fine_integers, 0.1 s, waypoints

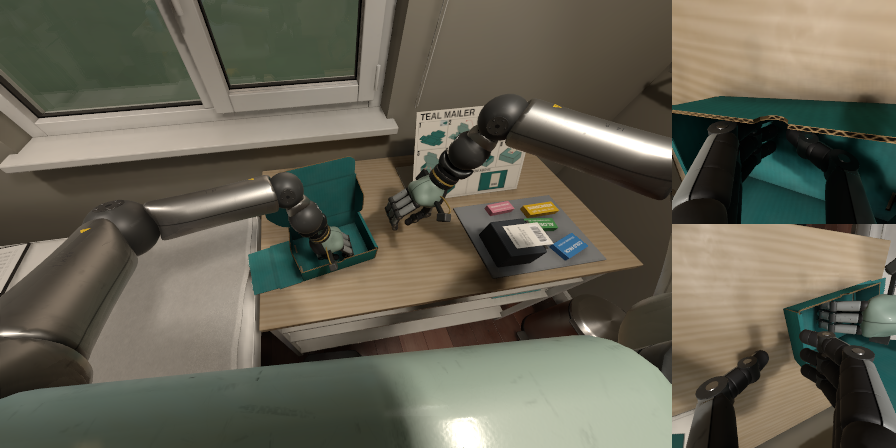R 484 -218 149, -5 40 -92, -9 91 40, 36, tips 0 -27 145, 23 26 146, 0 26 146, -23 27 146. L 457 -45 21, 4 -34 -94, -12 93 -34, 8, tips 0 11 142, 23 -14 147, 0 -15 147, -23 -15 147. Base. Head -5 55. Camera 123 -6 672, 57 -5 -82, -9 -100 0
48445,-21792,14901,1502,-30467,-6321,3565,0,-2714,14476,2303,2618,14634,0,2621,14611,-2303,2661,14610,45732,-4483,2147,-1895,30701,-5399,835,0,1130,14240,2303,-1449,14657,0,-1474,14675,-2303,-1542,14659,0,0,0,-871,9614

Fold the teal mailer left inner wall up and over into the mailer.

48540,-21782,14810,1494,-30387,-6388,3654,0,-2758,14486,2303,2629,14628,0,2609,14618,-2303,2642,14616,45673,-4692,1220,-1914,30739,-5443,2633,0,2965,14929,2303,-1452,14618,0,-1473,14706,-2303,-1543,14706,7,17,9,-855,9606
